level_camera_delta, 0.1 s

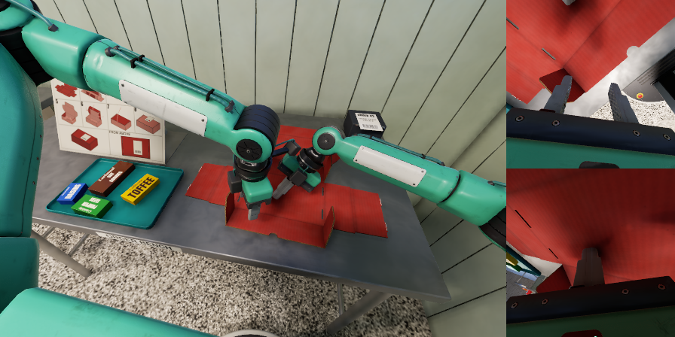R 70 483 391, -57 81 -16, 79 48 -38, 0. L -11 401 297, -7 99 8, 32 10 -94, 53. Base. Head 12 44. Camera 500, 0 70 72, 100 0 0

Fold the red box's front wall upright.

R500508500500500499500 L508525492510538498506 B500500500 E500500
